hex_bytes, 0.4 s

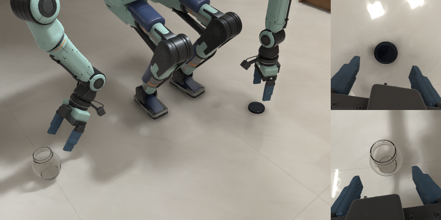R -371 780 744, -52 71 -48, -67 0 74, 94. L 332 801 995, 0 100 0, 13 0 -99, 94. Camera 898, -3 67 74, 100 4 0

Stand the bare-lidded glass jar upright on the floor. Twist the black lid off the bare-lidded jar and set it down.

done
